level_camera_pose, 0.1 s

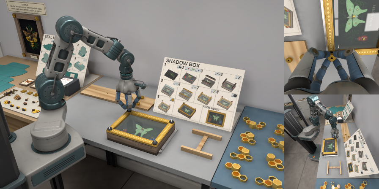R -98 758 1258, 0 100 0, -98 0 -22, 18, tips 0 -18 156, 19 0 157, 0 19 157, -18 0 157. Base. Camera 846, -2 48 88, 100 4 0
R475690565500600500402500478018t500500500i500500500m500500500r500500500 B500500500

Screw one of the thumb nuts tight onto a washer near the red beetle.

R475690565500600500402500478003t500513493i479500487m500478487r521500488
